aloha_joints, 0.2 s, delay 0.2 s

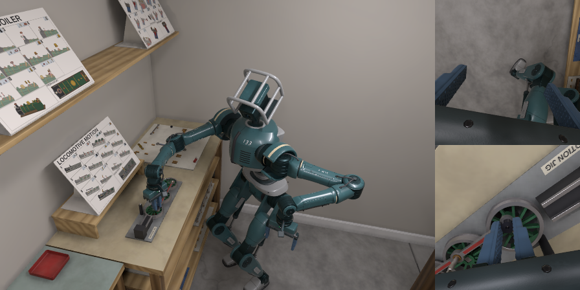R joints 80 6 -72 58 -107 98 119, 568 -33 59, 0 0 -100, 94 34 0, 16. L joints 90 122 -100 141 -98 84 -135, 189 420 33, 0 0 -100, 42 -91 0, 110. Torso joints 354. Base. Camera 936 1023 1107, -47 -70 -54, -84 54 2
[1.576, 2.132, -1.747, 2.468, -1.706, 1.465, -2.362, 1.00, 1.393, 0.110, -1.264, 1.007, -1.873, 1.712, 2.076, 0.15, 0.354, 0.000, 0.000, 0.000]

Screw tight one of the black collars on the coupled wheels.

[1.576, 2.132, -1.747, 2.469, -1.707, 1.465, -2.362, 1.00, 1.389, 0.105, -1.250, 1.002, -1.887, 1.723, 2.322, 0.06, 0.355, 0.000, 0.000, 0.000]
